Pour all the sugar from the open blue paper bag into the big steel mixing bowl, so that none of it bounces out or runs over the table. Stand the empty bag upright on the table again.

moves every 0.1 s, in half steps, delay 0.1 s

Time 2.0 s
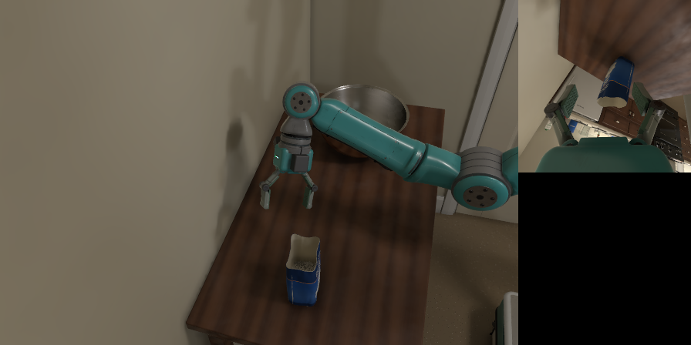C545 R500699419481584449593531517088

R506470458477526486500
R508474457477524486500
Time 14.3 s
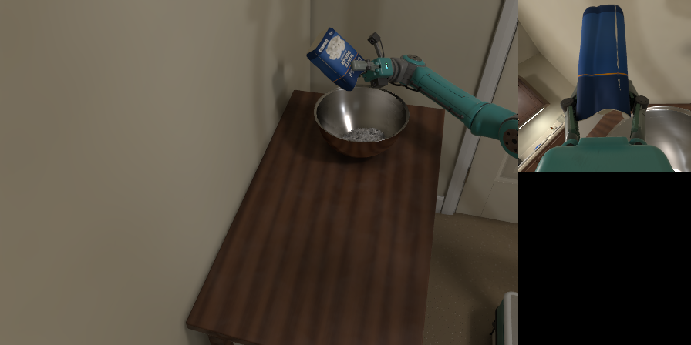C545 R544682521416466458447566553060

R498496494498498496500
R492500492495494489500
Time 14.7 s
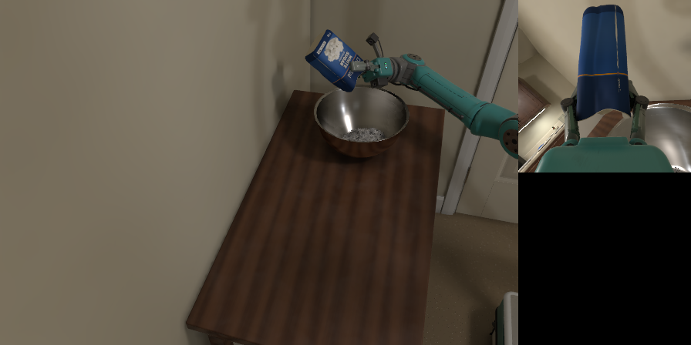C545 R543683520415471456450571550060

R480508485490492472500
R479510481487492471500
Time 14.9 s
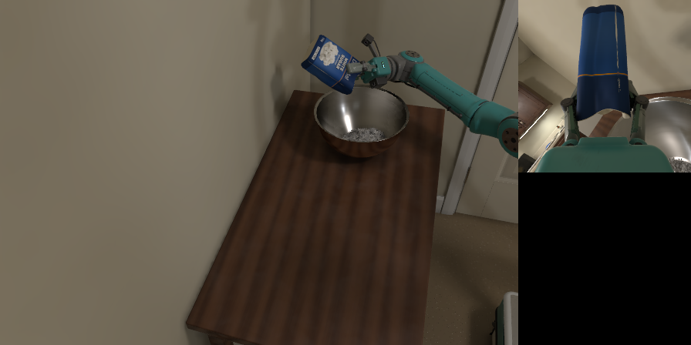C545 R541685519413480454458578546060

R481510480487492471500
R480510478489492470500
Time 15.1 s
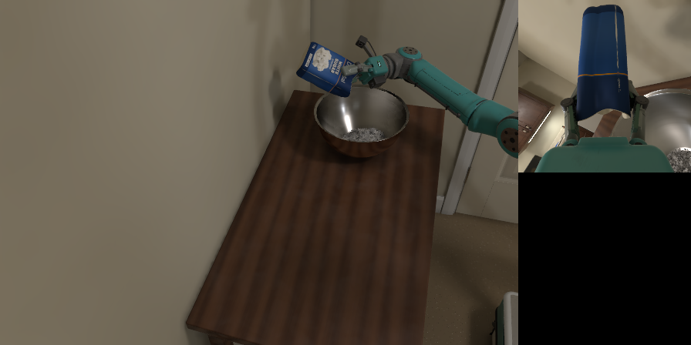C545 R539686518413486453465584542060

R479508476489492470500
R479508472489494470500
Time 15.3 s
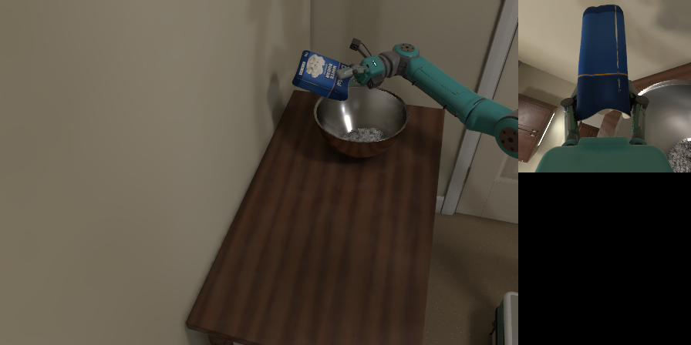C545 R536688516413496451475589537060

R477508466487494471500
R476508465487494471500
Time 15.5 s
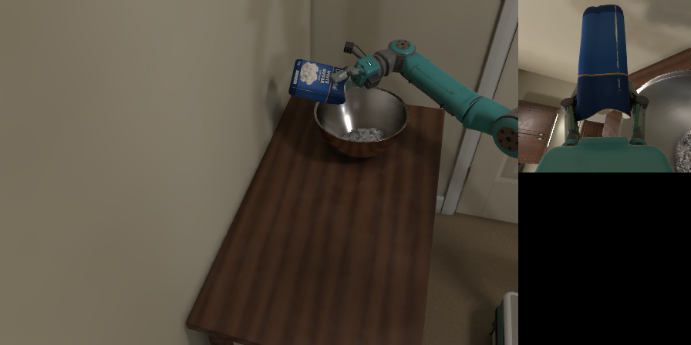C545 R533690512415507448489594531060

R474506459489494470500
R471506454489496470500
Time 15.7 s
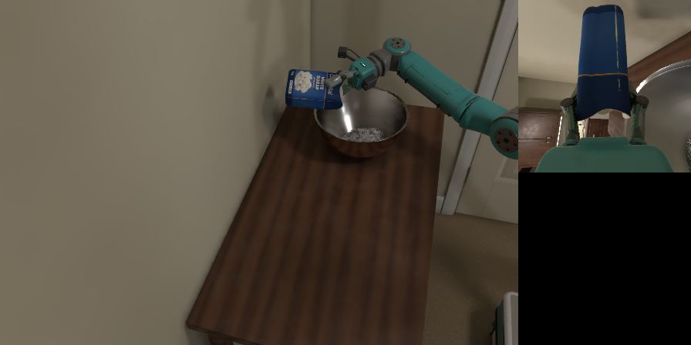C545 R530692508417516446501597526060

R469506448487496471500
R468506442487496471500
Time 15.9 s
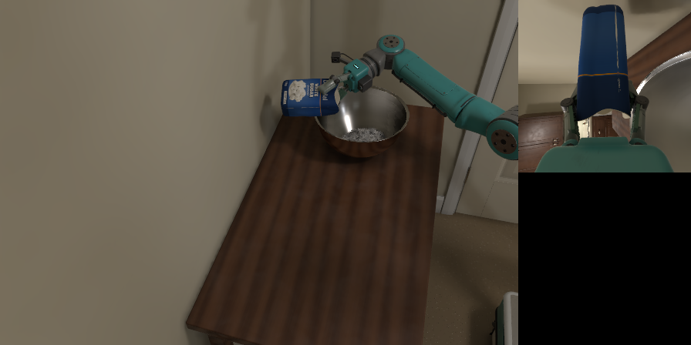C545 R527693503421524444514597522060

R469506437489496470500
R468506436488498468500
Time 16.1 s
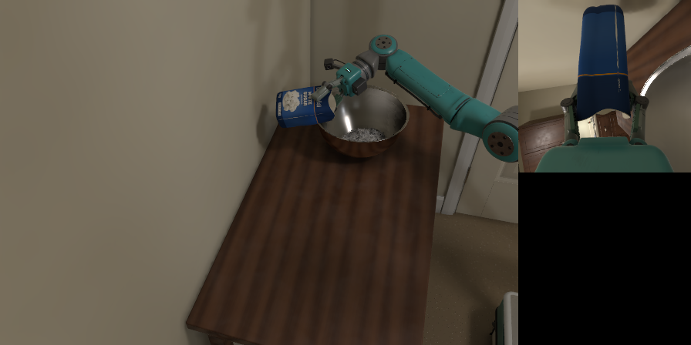C545 R523695497425531441526595518060

R469506428488498468500
R470506426489500470500
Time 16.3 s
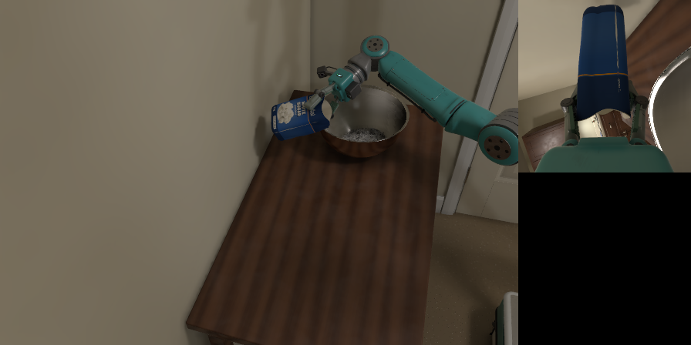C545 R519696490431539439539591514060

R472506421489500470500
R473504418488502468500
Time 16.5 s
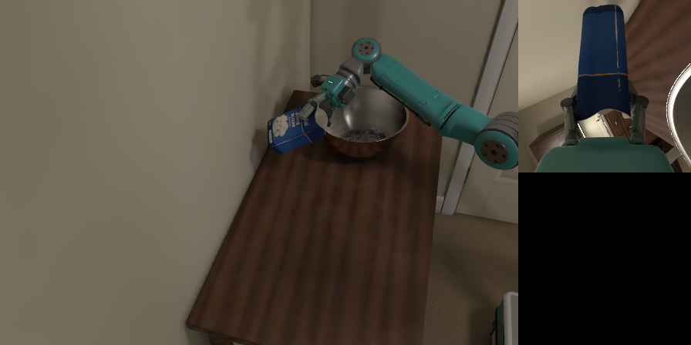C545 R516698481436545438551586510060

R475504413488502468500
R478506409490502467500
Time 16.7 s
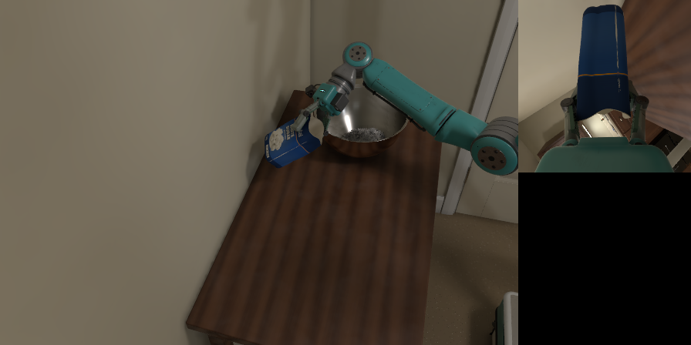C545 R514698474441549437559580507060

R483506405490504467500
R484506402490504467500
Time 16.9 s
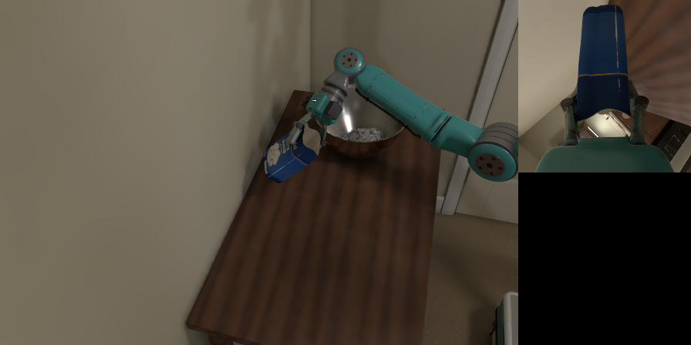C545 R510700462449556435573569502060

R486506397491504469500
R489504394491506469500
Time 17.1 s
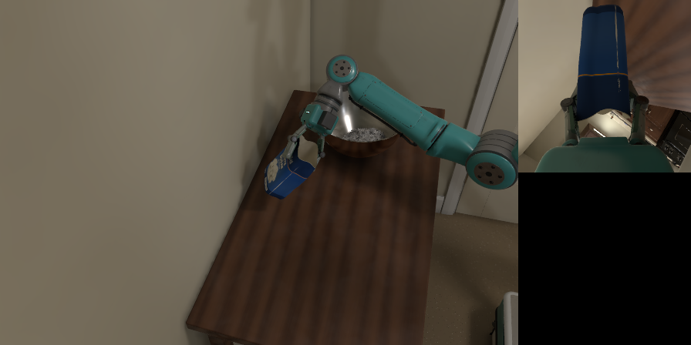C545 R509701454454559434579561500060

R493506394490508467500
R495506393493508468500
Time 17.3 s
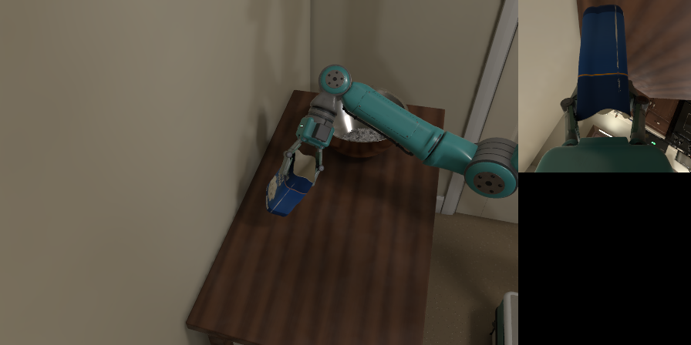C545 R508703442460563433586550496060

R499506392494508470500
R501504393494508470500
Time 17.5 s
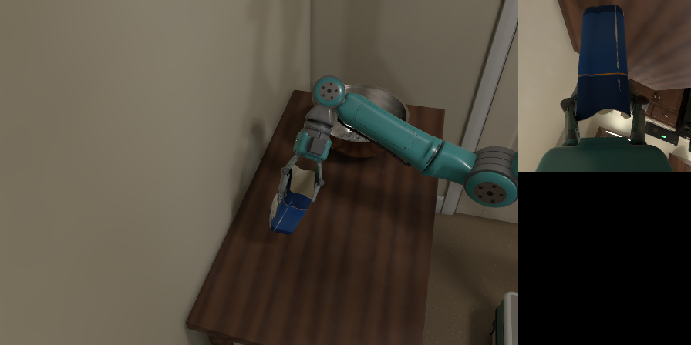C545 R507704427468567433593535491060

R503504392492508471500
R506504393494508470500
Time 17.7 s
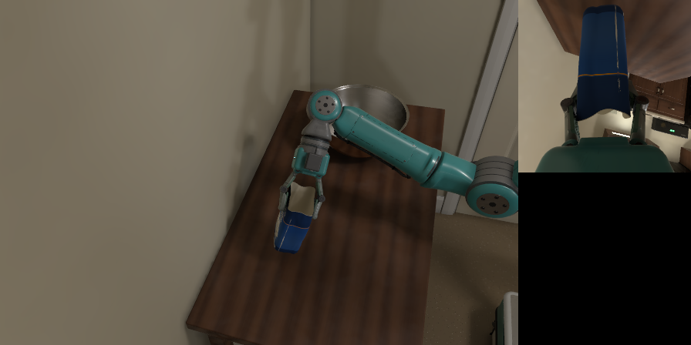C545 R507705415474569432596523487060

R507508401494508472500
R508510414495508478500
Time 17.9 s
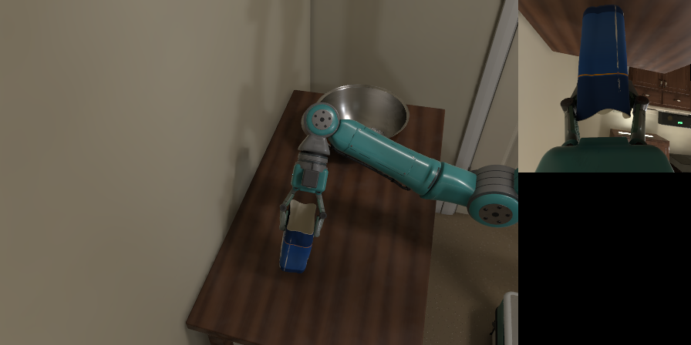C545 R507706406479570431598514484060

R507522445496506486500
R504530474499502492500
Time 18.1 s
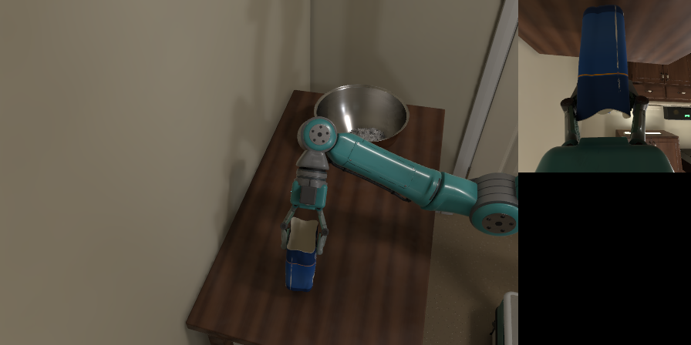C545 R508709394483570431598504480060

R504528494
R504518498
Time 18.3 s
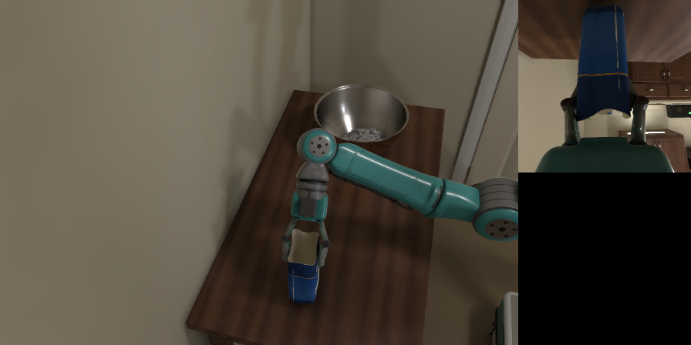C545 R508712393485570431598501480060

R503508501
hold
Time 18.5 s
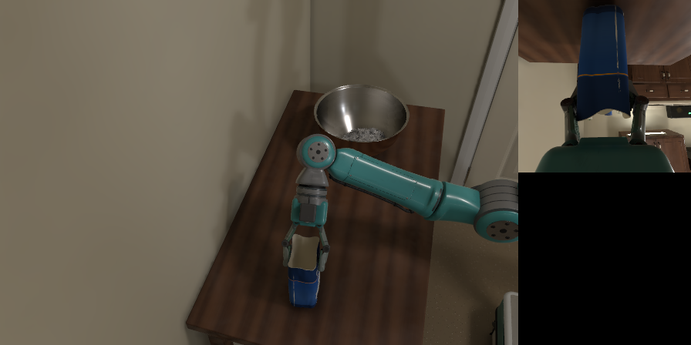C545 R508715392485570431598501480060

hold
R501504502498500496530
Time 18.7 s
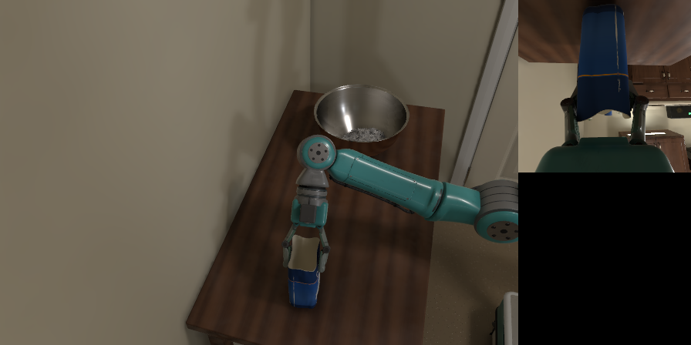C545 R508715392485570431598501480060

hold
R503504503
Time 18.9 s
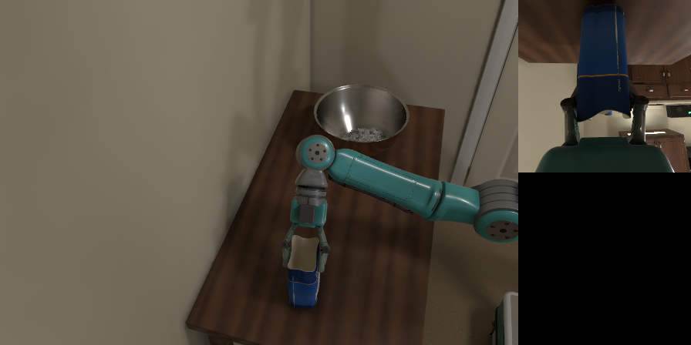C545 R508715392486570430598500480060

hold
hold
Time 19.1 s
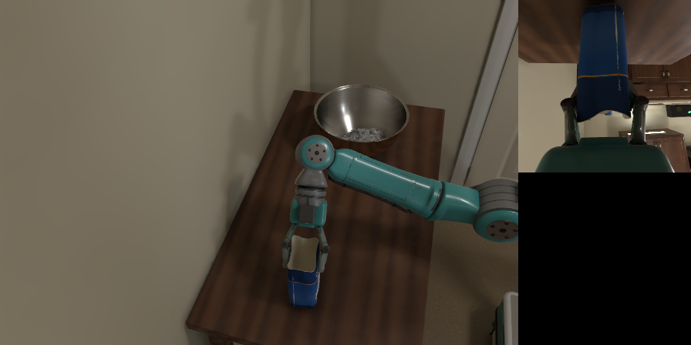C545 R508715392486570430598500480067

hold
hold
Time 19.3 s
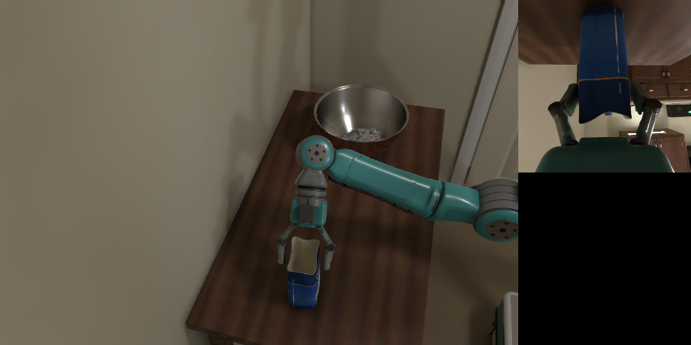C545 R508716393486570430598500480090

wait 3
R502496499
R503494501
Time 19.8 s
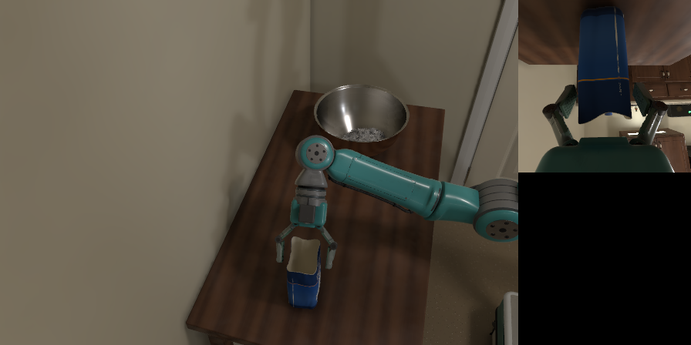C545 R508716393486570430598500480090

R505484511
R505470522
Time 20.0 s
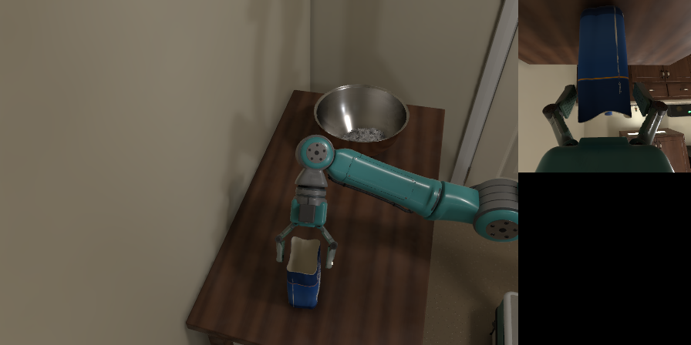C545 R509714394486570430598499480090

R507454532
R509444542
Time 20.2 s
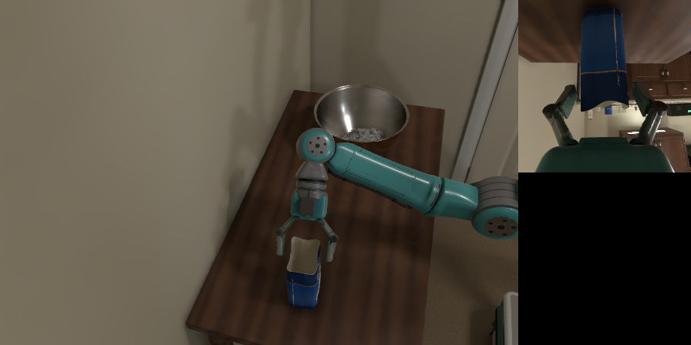C545 R509710397486570430598499480090

R504436549498502505500
R500434550495504509500
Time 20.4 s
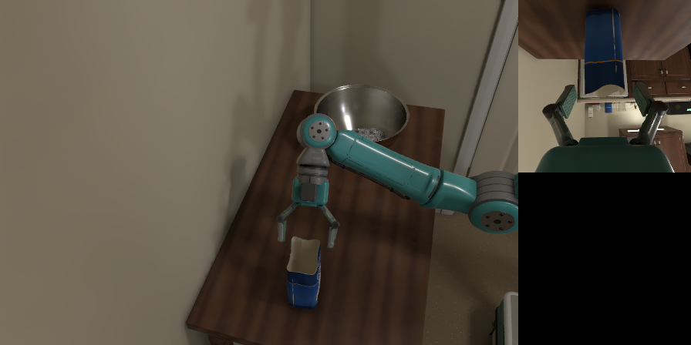C545 R509703402484570430598501479090

R498436551496506511500
R496442547495506513500
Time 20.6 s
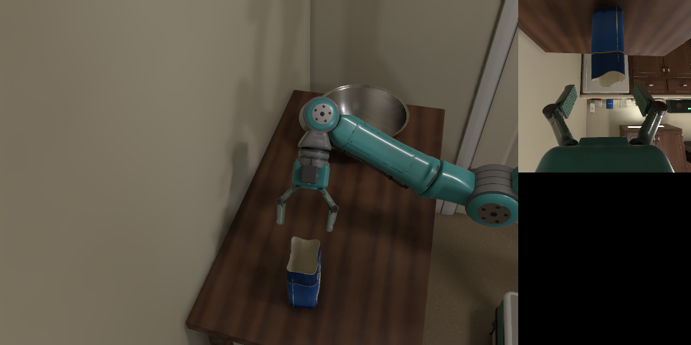C545 R509698406481568429597503478090

R496452537497504512500
R499466527497502508500
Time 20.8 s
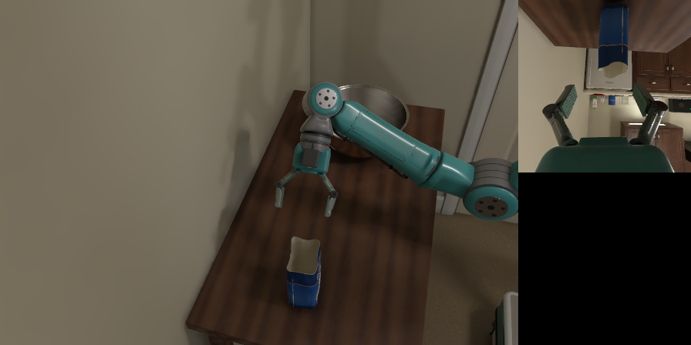C545 R508691412476566429596509475090

R501480513
R502492504
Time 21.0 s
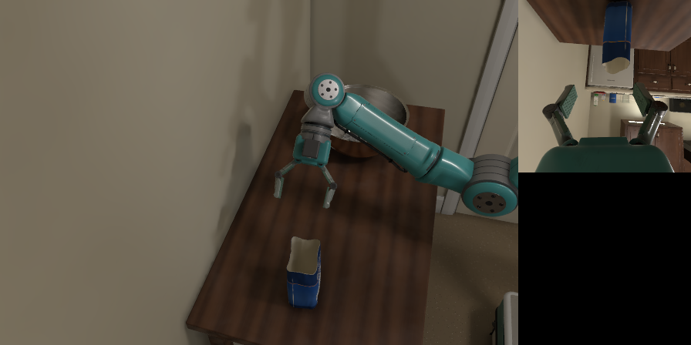C545 R508689414475565428596510475090

hold
hold
hold
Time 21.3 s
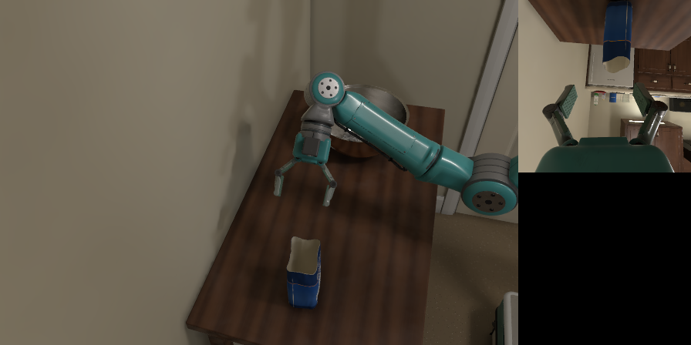C545 R508689414475565428596510475090

hold
R503498501
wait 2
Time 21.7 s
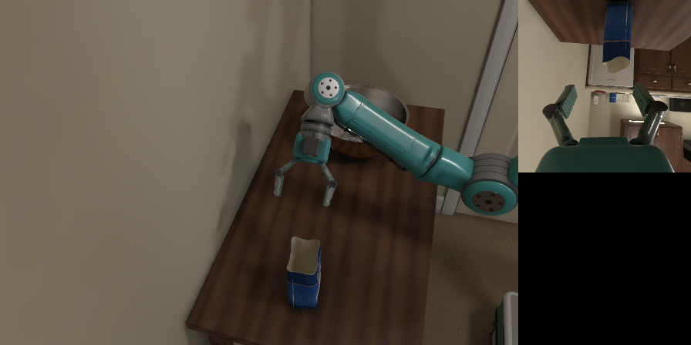C545 R508689414475565428596510475090

R502498499
hold
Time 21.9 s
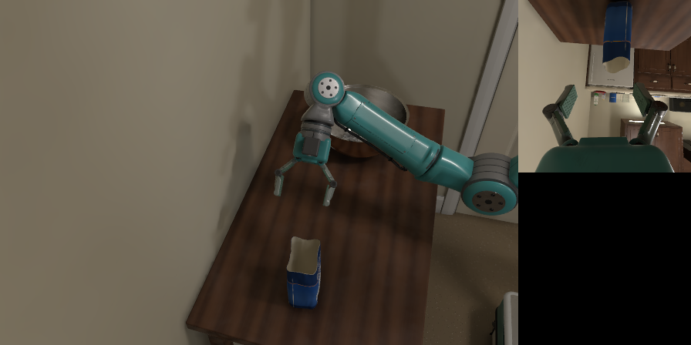C545 R508689414475565428596510475090

hold
hold
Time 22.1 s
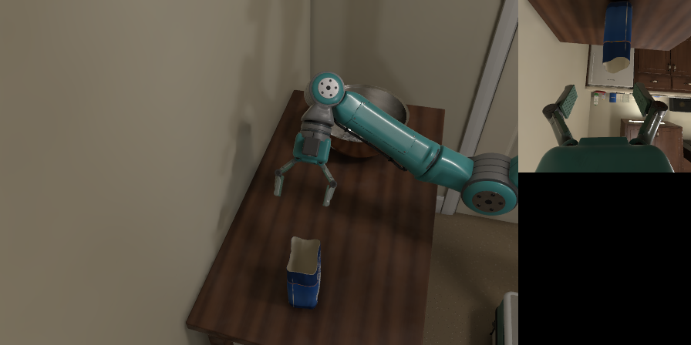C545 R508689414475565428596510475090

hold
hold
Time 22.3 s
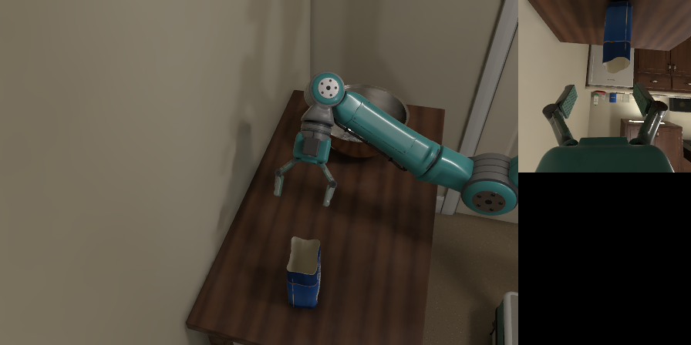C545 R508689414475565428596510475090

hold
hold
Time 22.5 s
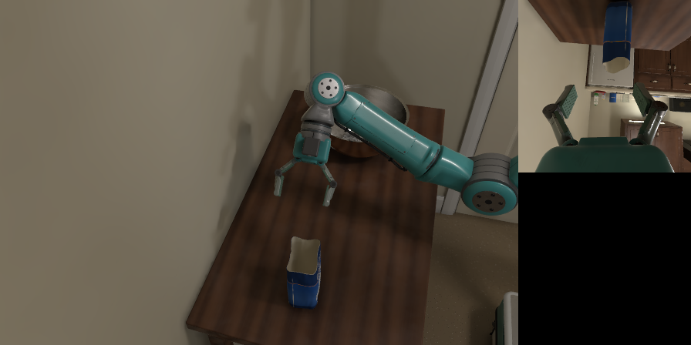C545 R508689414475565428596510475090

done
